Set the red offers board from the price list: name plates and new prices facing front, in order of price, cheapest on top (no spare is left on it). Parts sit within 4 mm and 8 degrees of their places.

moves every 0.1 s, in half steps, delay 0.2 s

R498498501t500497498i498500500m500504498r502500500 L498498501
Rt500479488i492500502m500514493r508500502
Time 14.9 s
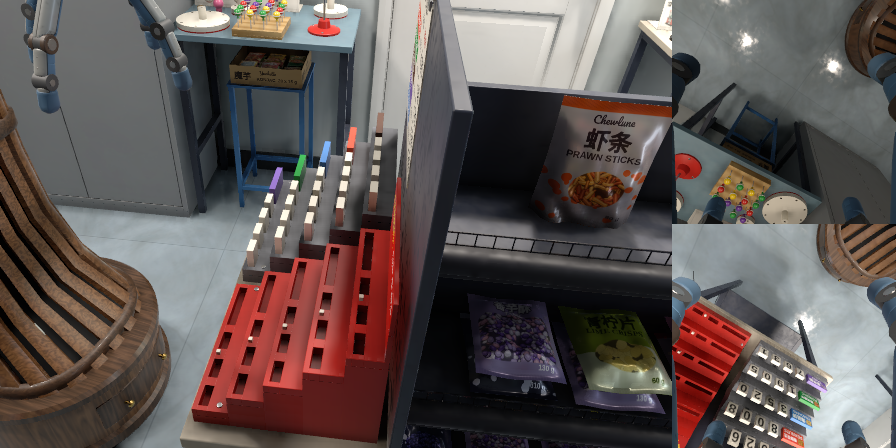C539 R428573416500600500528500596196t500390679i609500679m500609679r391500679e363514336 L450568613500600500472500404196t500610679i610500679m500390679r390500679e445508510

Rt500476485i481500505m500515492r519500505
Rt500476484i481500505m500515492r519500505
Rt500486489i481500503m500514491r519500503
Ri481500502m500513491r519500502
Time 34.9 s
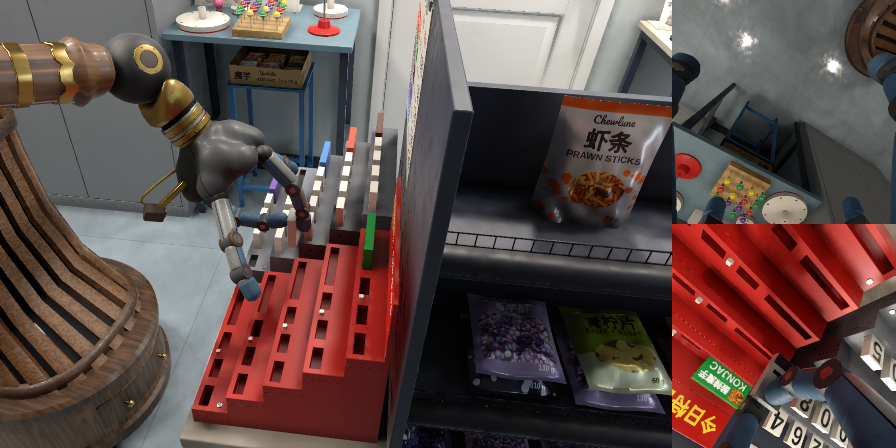C539 R489621393560580495508500600196t500359658i490500660m500640660r470501685e364542336 L450568613500600500472500404196t500610679i610500679m500390679r390500679e445508510

R559446434
R558452436
R554472444
R547498453e526504518
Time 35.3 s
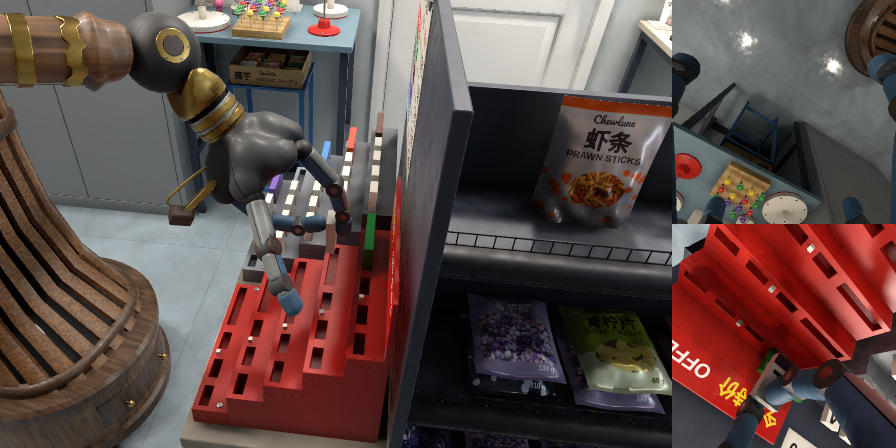C539 R503610378560580495508500600196t500359658i490500660m500640660r470501685e368534337 L450568613500600500472500404196t500610679i610500679m500390679r390500679e445508510

R531526474e526518518
R514544493e521530516
R503542501
R500524500
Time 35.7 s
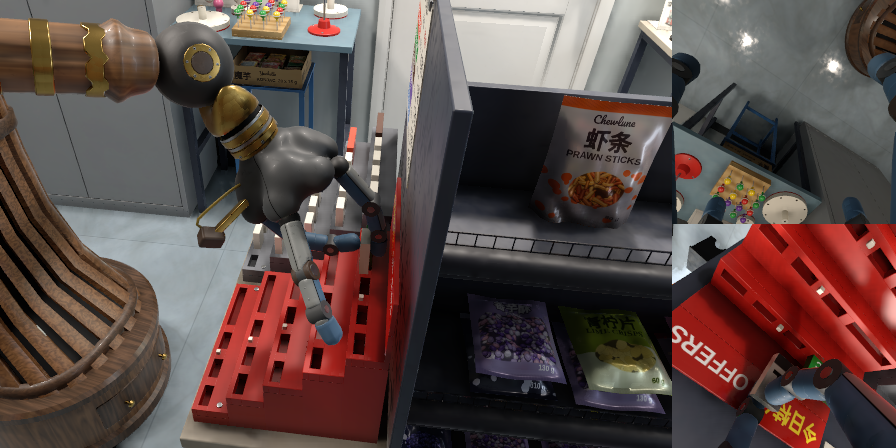C539 R511613371560580495508500600196t500359658i490500660m500640660r470501685e371534340 L450568613500600500472500404196t500610679i610500679m500390679r390500679e445507510

R497512503
hold
hold
R498498501
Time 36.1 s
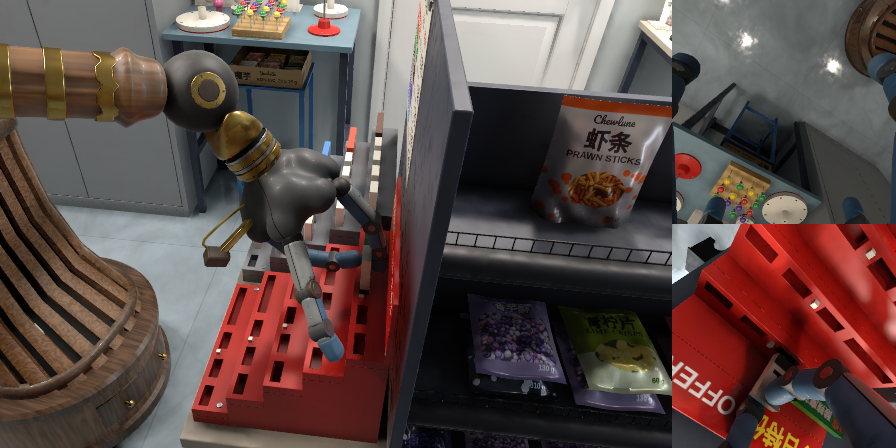C539 R511618371560580495509500600196t500358658i490500660m500640660r470501685e372539341 L450568613500600500472500404196t500610679i610500679m500390679r390500679e445508510

hold
R497498499
R499500496
R499502498
R498504501
R496506501
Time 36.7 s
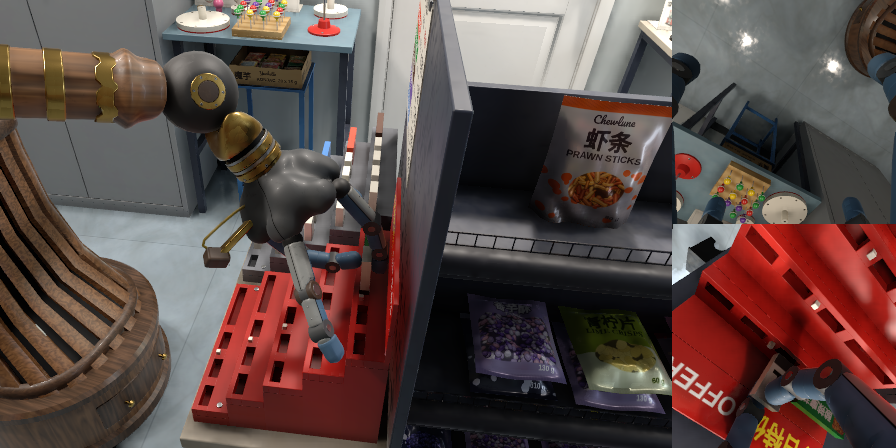C539 R511618371560580495509500600196t500358658i490500660m500640660r470501685e372539341 L450568613500600500472500404196t500610679i610500679m500390679r390500679e445508510

R496508501
R499510503
R499510503
R498512501
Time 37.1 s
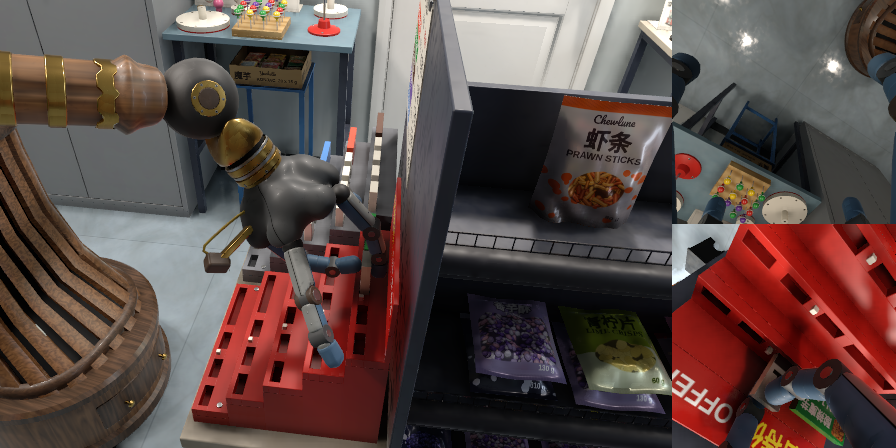C539 R511621371560580495509500600196t500358658i490500660m500640660r470501685e372541341 L450568613500600500472500404196t500610679i610500679m500390679r390500679e445508510

R498510501
R498506501
hold
Ri501500502
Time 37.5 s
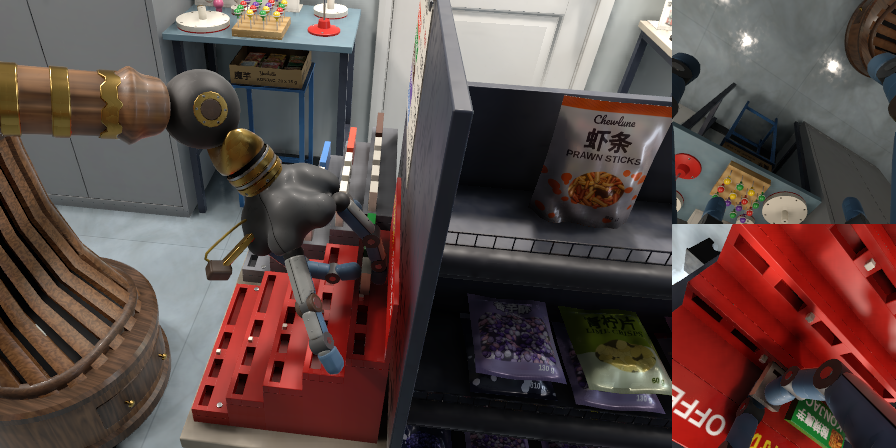C539 R511623371560580495509500600196t500359658i489500659m500640660r469501685e372542341 L450568613500600500472500404196t500610679i610500679m500390679r390500679e445508510

hold
Rr496500500
Ri501499502
Rr496499500
Ri500500499r496499500
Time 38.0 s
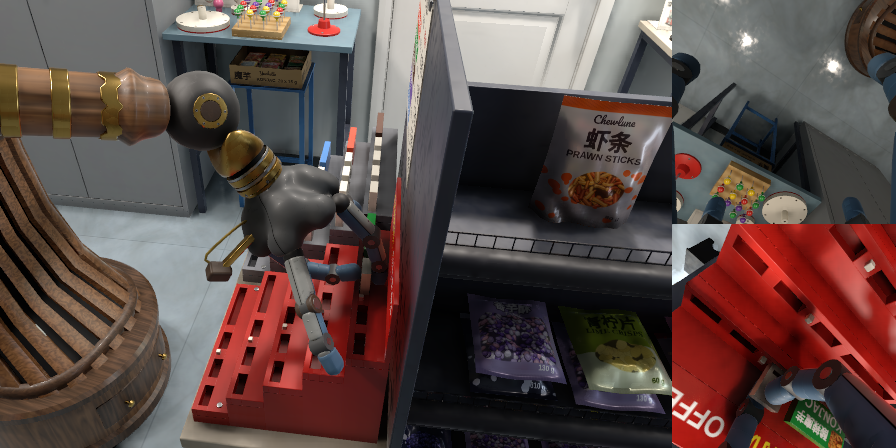C539 R511623371560580495509500600196t500358658i490500661m500640660r467501685e372542341 L450568613500600500472500404196t500610679i610500679m500390679r390500679e445508510

Rr496500500
Rr496500500
Rr496500500
Rr496500500
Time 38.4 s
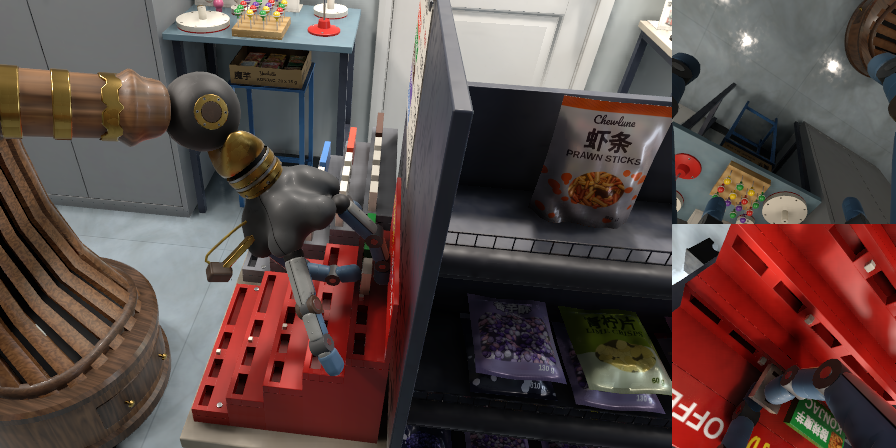C539 R511623371560580495509500600196t500358658i490500660m500640660r463501684e372542341 L450568613500600500472500404196t500610679i610500679m500390679r390500679e445508510

Rr496500500
Rr496500499
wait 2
Rr496500499
R499496503
R496486501r496499499
R492472503r494499501
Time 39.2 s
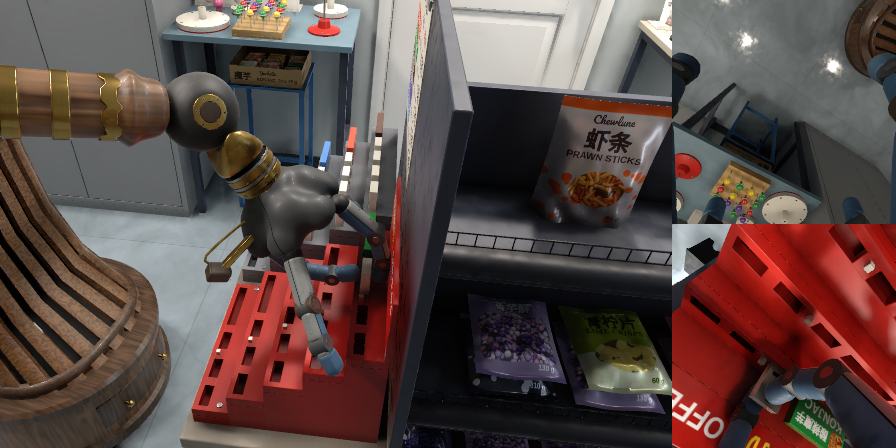C539 R511623371560579495509500600196t500358658i490500660m500640660r464500681e372542341 L450568613500600500472500404196t500610679i610500679m500390679r390500679e445508510

R491454503r492500502e501472497
R487444511r491500502e501466497
R481454537r495501500e504474501
R474476569r499500499e514488508
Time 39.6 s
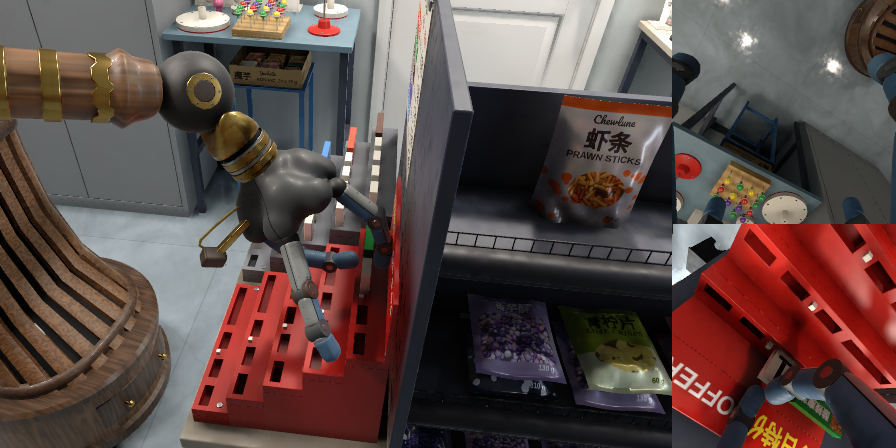C539 R510615372561579495509500600196t500358658i490500660m500640660r456500682e371537340 L450568613500600500472500404196t500610679i610500679m500390679r390500679e445507510

R473502591r500500499e520504514
R474516597r500500499
R471526600r499500499
R471524602r500500499
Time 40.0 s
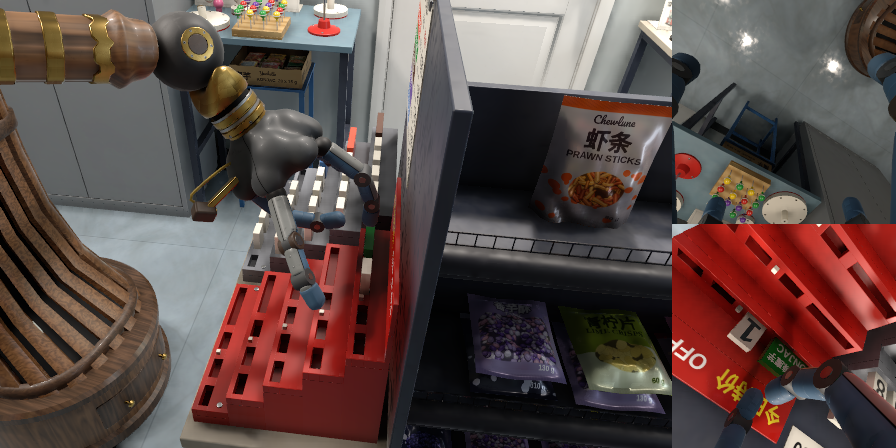C539 R504614389561579495509500600196t500358658i490500660m500640660r455500681e373536341 L450568613500600500472500404196t500610679i610500679m500390679r390500679e444508510

R471526602r500500499e538524533
R472524604r501500499e542524538
R471524602e540528539
R471526600r500500499e540526541
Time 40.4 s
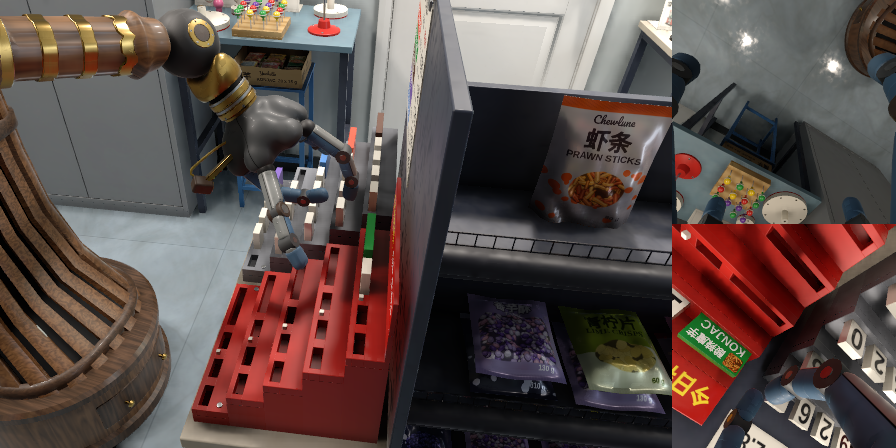C539 R499619409561579494509500600196t500358658i490500660m500640660r455500680e378540345 L450568613500600500472500404196t500610679i610500679m500390679r390500679e444508510

R471524600
R474528597
R479540582
R486554561
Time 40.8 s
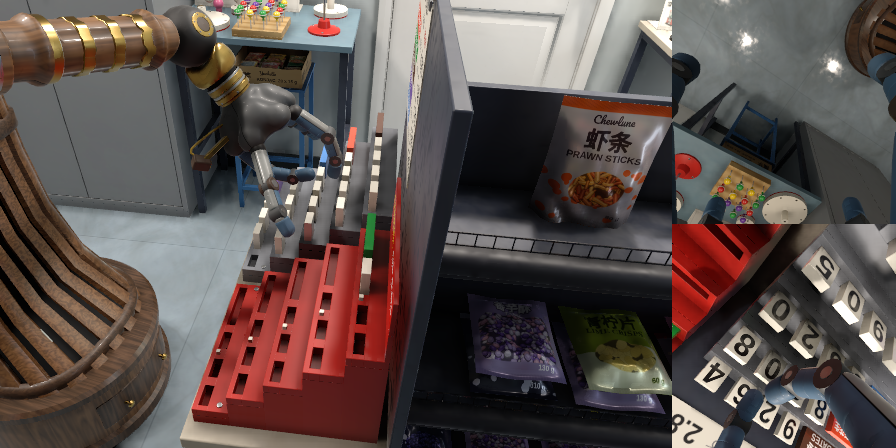C539 R493626433560579495509500600196t500358658i490500660m500640660r455500679e388548356 L450568613500600500472500404196t500610679i610500679m500390679r390500679e445508510

R495558532e515538531
R502554510e507530519
R504540499e502524512
R505526496e503514509
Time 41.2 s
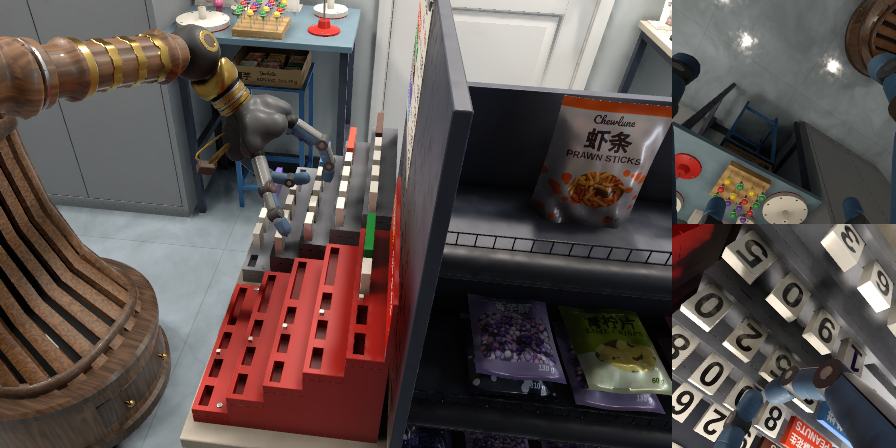C539 R491637442560580494509501600196t500358658i490500660m500640660r455500679e391554362 L450568613500600500472500404196t500610679i610500679m500390679r390500679e445508510

Re502508506
hold
R497498499
hold
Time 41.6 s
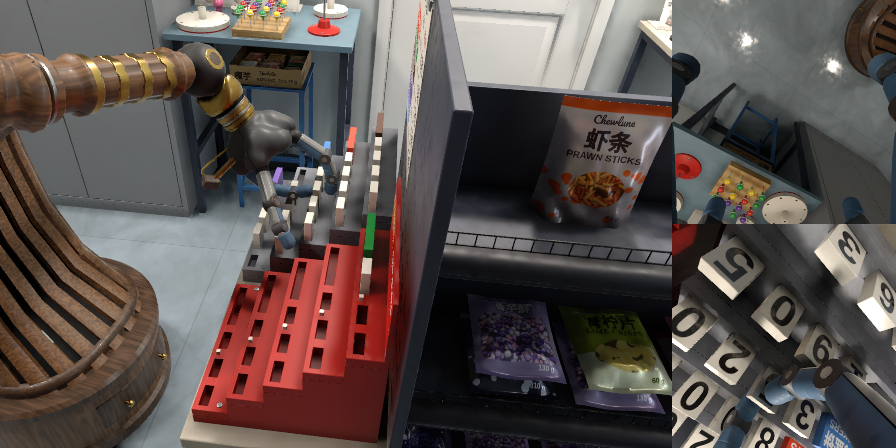C539 R493642442560580495509500600196t500358658i490500660m500640660r455500679e392558363 L450568613500600500472500404196t500610679i610500679m500390679r390500679e445508510

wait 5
R497498499r504500501
hold
Rr504500501
Rr504500501
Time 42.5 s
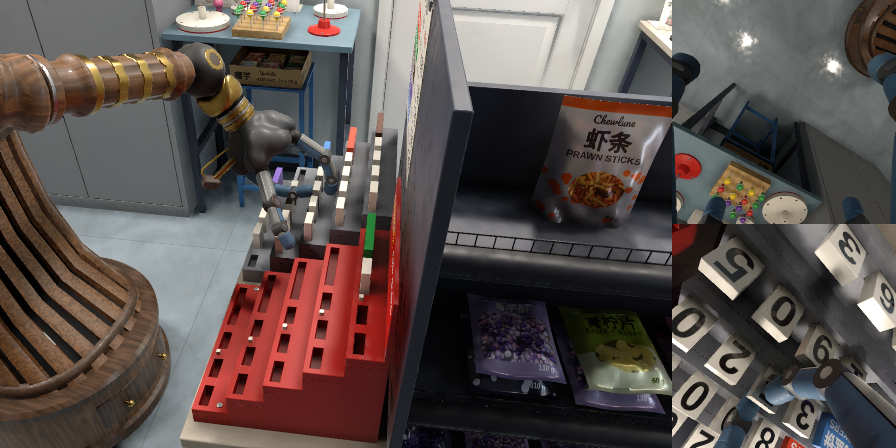C539 R493642442560580495509500600196t500358658i490500660m500640660r457500679e392558363 L450568613500600500472500404196t500610679i610500679m500390679r390500679e445508510

Rr504500501
Rr504500501
Rr504500501
Rr504500501
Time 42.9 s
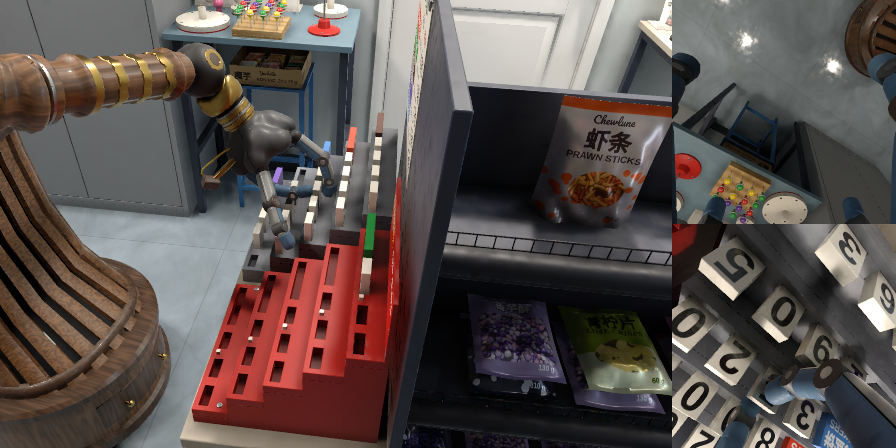C539 R493642442560580495509500600196t500358658i490500660m500640660r461500681e392558363 L450568613500600500472500404196t500610679i610500679m500390679r390500679e445508510

Rr504500501
Rr504500500
Rr504500500
Rr504500500
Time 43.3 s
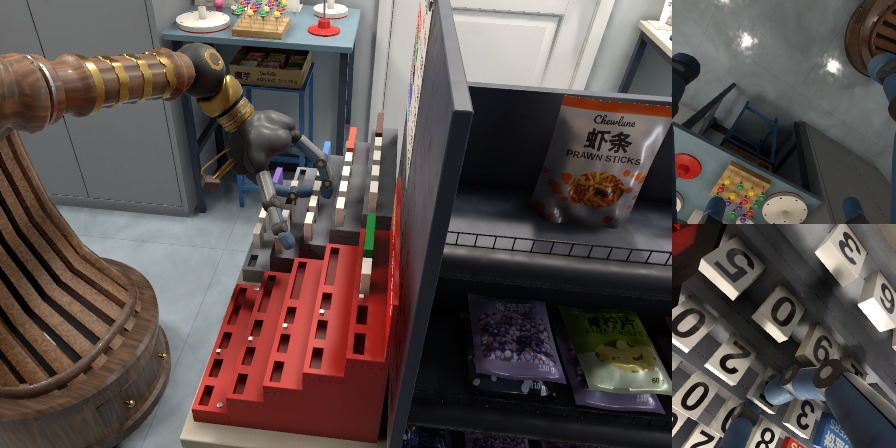C539 R493642442560580495509500600196t500358658i490500660m500640660r466500682e392558363 L450568613500600500472500404196t500610679i610500679m500390679r390500679e445508510

R497496499i500500501r504500500
R497488499
R497478499i499500501r504499500
R496466499
R494452500i498500499r504499500
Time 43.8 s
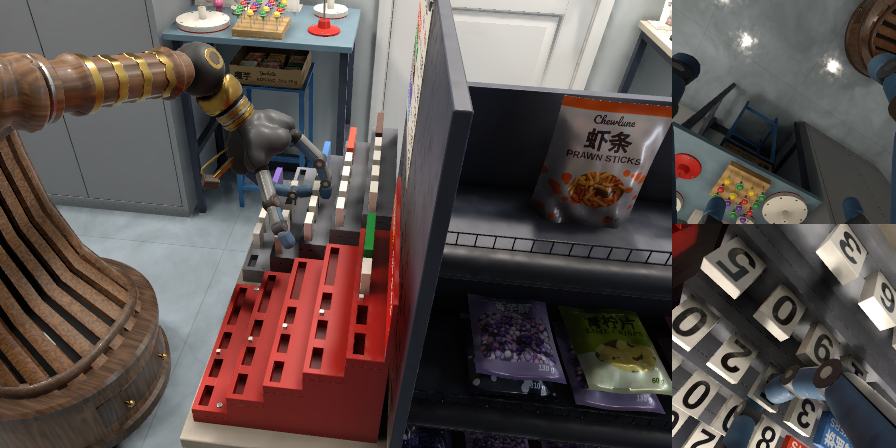C539 R493640441560579495509500600196t500358658i490500661m500640660r468500683e392557363 L450568613500600500472500404196t500610679i610500679m500390679r390500679e445508510

R490436497i497500497
R490428489r505500499e498454484
R498436458
R509450424
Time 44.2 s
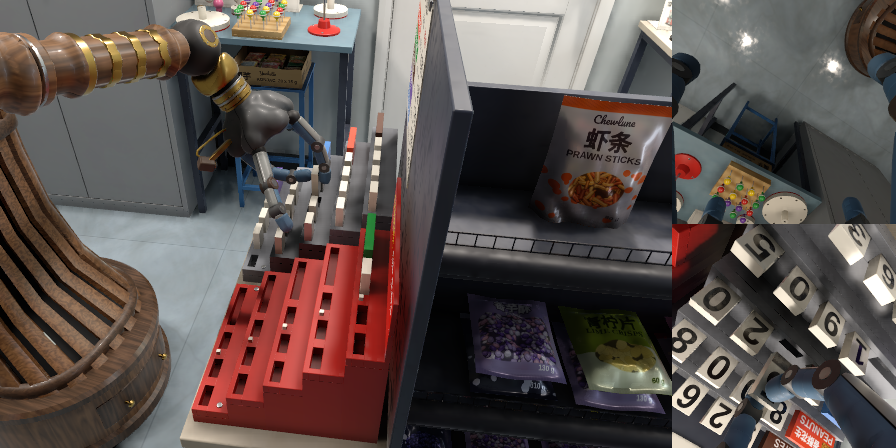C539 R491629441561579495509500600196t500358658i490500661m500640660r468499684e391549360 L450568613500600500472500404196t500610679i610500679m500390679r390500679e445508510

R514466405
R519474400e462476459
R521476399e463476462
R519476400e464478466
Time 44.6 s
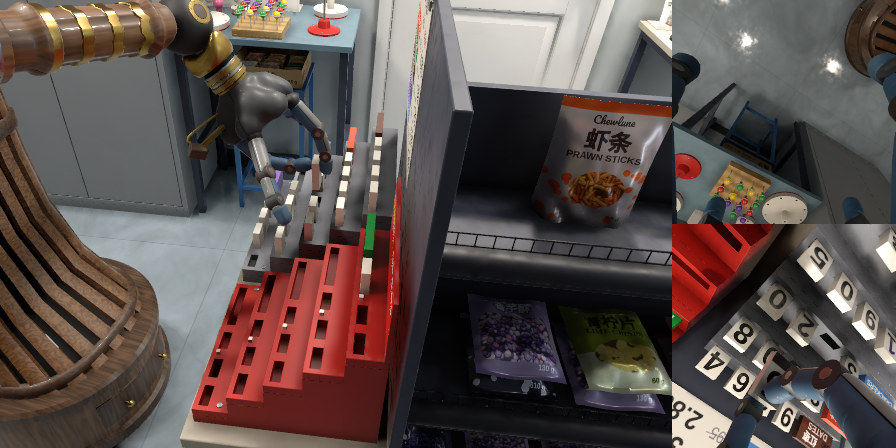C539 R494619425560580495509500600196t500358658i490500661m500640660r469500684e383542350 L450568613500600500472500404196t500610679i610500679m500390679r390500679e445508510

R518476402e468480471
R519474400500502500500e469478473
R518476402e473484478
R519476401e471486479
